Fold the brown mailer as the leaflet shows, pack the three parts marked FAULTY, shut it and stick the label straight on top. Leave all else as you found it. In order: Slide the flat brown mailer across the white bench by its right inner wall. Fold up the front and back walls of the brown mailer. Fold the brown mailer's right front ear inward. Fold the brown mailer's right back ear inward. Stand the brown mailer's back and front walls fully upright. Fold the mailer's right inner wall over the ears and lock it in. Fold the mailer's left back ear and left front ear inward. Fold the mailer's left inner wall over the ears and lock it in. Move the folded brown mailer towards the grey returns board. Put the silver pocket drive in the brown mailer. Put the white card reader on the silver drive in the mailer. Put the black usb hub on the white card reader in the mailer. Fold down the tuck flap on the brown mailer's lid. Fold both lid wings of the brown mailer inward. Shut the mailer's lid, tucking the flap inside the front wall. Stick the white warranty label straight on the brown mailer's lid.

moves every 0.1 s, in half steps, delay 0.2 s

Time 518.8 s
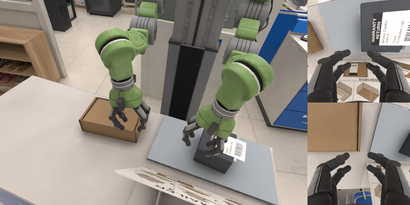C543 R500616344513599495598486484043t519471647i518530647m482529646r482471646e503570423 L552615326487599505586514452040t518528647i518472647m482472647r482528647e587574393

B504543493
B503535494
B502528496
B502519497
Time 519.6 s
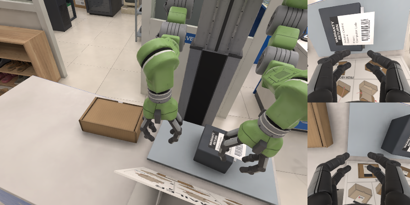C543 R517616337513599495597486482043t519471647i518530647m482529646r482471646e524570415 L568615318487599505585514450040t518528647i518472647m482472647r482528647e608574383

hold
hold
hold
hold
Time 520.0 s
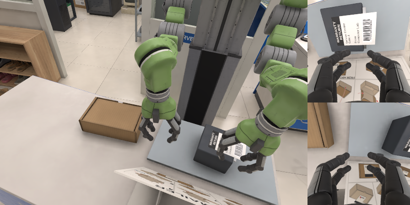C543 R516616338513599495597486482043t519471647i518530647m482529646r482471646e524570415 L568615319487599505585514450040t518528647i518472647m482472647r482528647e607574383

hold
hold
L500498504500502500500
L503496506496516503500
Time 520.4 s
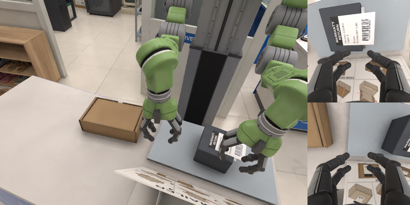C543 R516616338513599495597486482043t519471647i518530647m482529646r482471646e524570415 L568615319487599505585514450040t518528647i518472647m482472647r482528647e608574383

L508496507494532503500
L510496508492542502500
L508496507491542504500
L507496508491542504500
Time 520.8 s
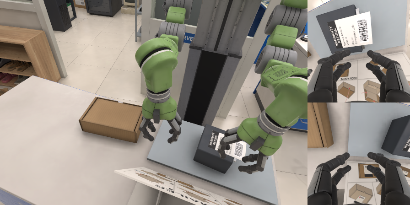C543 R516616338513599495597486482043t519471647i518530647m482529646r482471646e524570415 L569615320486599504574513434040t518528647i518472647m482472647r482528647e609574385

L507496508491542504500
L507496508492542502500
L509496509494540503500
L509494509494540503500
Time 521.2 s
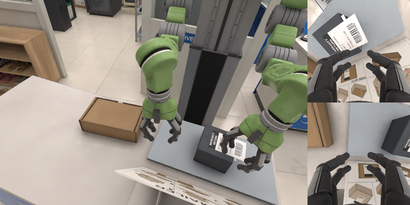C543 R516616338513599495597486482043t519471647i518530647m482529646r482471646e524570415 L570614321484599502550510414040t518528647i518472647m482472647r482528647e610574387

L509496509491542504500
L507496508491542504500
L507496508493542505500
L508494507492540502500
